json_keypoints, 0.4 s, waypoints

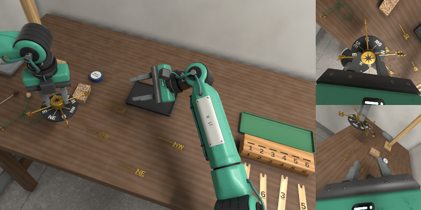R 638 35 199, -17 86 -48, 67 46 58, 50. L 496 229 200, 0 0 -100, 61 -79 -1, 40. Camera 168 -187 782, 59 18 -78, 37 -92 7
{"right": {"points": [658.6, -67.7, 256.7, 614.3, 19.2, 178.5, 661.1, 51.6, 219.4]}, "left": {"points": [496.3, 228.4, 319.8, 514.1, 205.4, 199.6, 477.4, 252.6, 200.0]}}

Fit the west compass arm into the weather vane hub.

{"right": {"points": [684.5, -83.6, 278.2, 633.6, -7.5, 193.1, 690.4, 25.5, 217.5]}, "left": {"points": [526.6, 153.4, 296.6, 530.7, 144.5, 176.6, 522.5, 162.8, 176.6]}}
